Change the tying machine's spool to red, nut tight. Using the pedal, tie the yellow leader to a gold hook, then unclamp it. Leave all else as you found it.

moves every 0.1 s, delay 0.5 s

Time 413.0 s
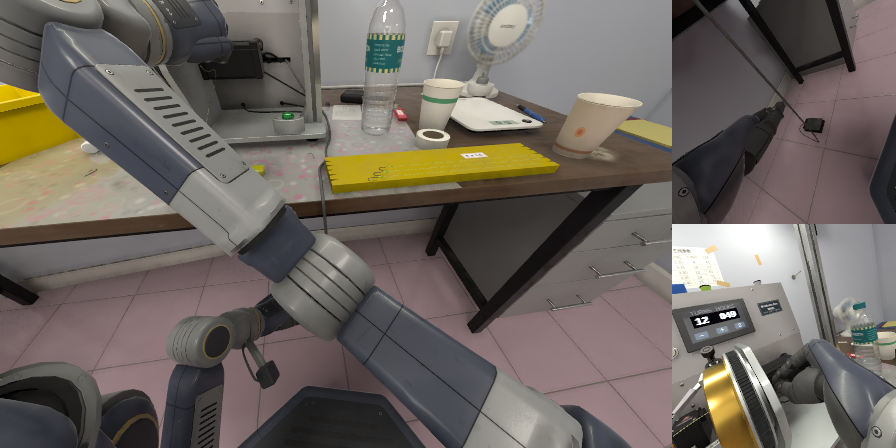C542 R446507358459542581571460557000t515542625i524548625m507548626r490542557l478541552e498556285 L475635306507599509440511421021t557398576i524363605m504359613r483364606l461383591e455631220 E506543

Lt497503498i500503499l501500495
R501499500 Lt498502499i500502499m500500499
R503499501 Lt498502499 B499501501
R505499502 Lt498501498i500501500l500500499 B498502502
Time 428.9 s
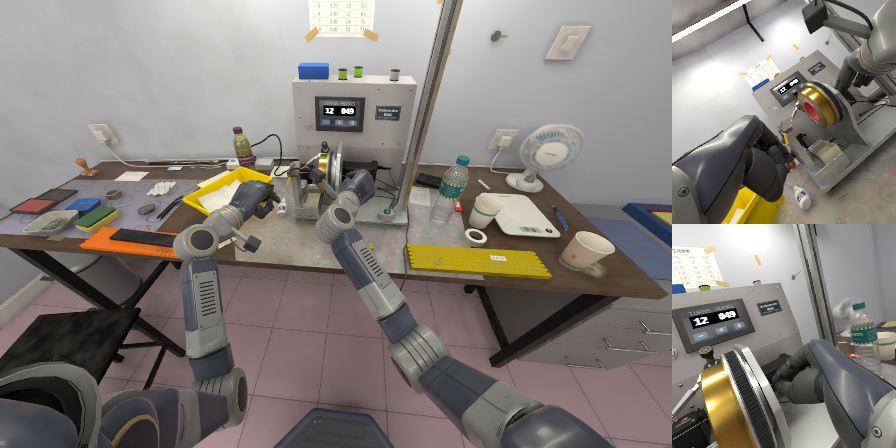C543 R511588395479542588583460538000t515542625i524548625m507548626r490542557l478541552e540617284 L458595374531565569473576441000t521456580i518452625m506456575r490460566l478461560e446632269 E506543

R516496496 L495500458497499502500
R516496496 L494500458496499501500
R516496495500501500500 L494500460496499501500
R515496493500502500500 L495500465497499501500
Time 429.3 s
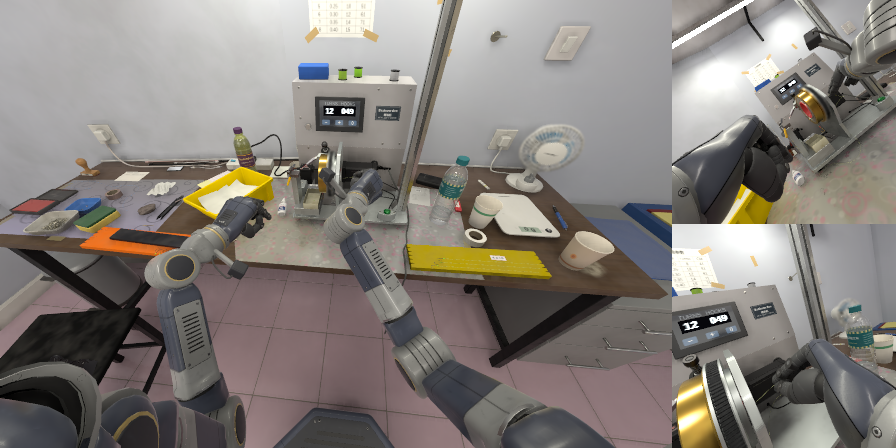C542 R516587394479542588583460538000t516542625i524548625m507548626r490542557l478541552e542618284 L455595356528569567474572436000t521456580i518452625m506456575r490460566l478461560e447635258 E506543

R515496492500503500500 L497500472498499501500
R513496490500503500500 L499500485
R512497489500504500500t499502499i500501500m499502499 L500500495499500500500
R511497488500505500500t500501499i500502500m499503499r500499503l501499503 L500500499
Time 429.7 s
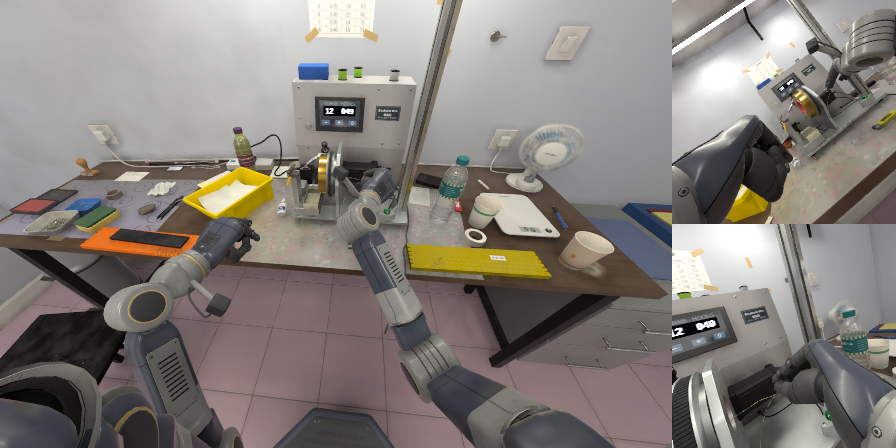C542 R523585393479542588583460538000t516542625i524549625m507548626r490542557l478541552e545620282 L452595338524572565474569432000t521456580i518452625m506456575r490460566l478461560e451636247 E506543

R511497487500505500500r500498505l501498505
R510497487500505500500t500504498i499498499m500499499r500498505
R510496487501506500500t500505498r500500502l500500501
R508496486501505500500r500500499
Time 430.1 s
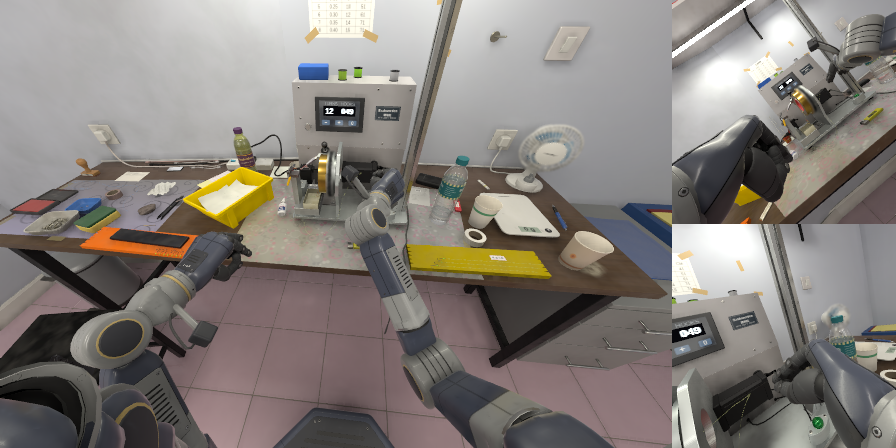C542 R529584389483542589585460535000t516542625i524549625m507548626r490542557l478541552e546622280 L451595329523574563475567430000t521456580i518452625m506456575r490460566l478461560e454636240 E506543

R507495485500505500500t500504499r500501498
R506494484500505500500l500500499
R505495484500504500500m499499500
R503495484500504500500
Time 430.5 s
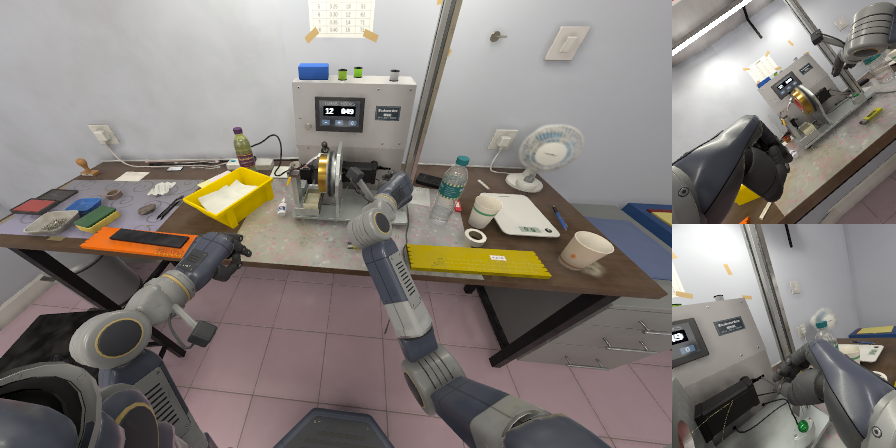C542 R534583384490542590587460528000t516543624i524551625m506550625r490540563l479539557e546623278 L451595329523574563475567430000t521456580i518452625m506456575r490460566l478461560e454636240 E506543

R502494484500504500500
R501494484500504500500
R501494484500504500500
R501494484500503500500
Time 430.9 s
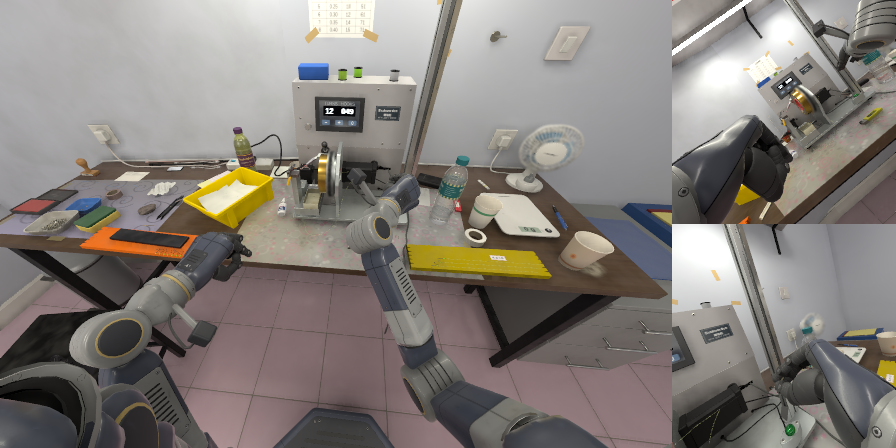C542 R538581378497541591589460521000t515543624i524551625m506550625r490541561l478540556e546624276 L451595329523574563475567430000t521456580i518452625m506456575r490460566l478461560e454636240 E506543

R502493484500504500500e501500501
R502494484500504500500
R502494484500504500500
R501494485500503500500
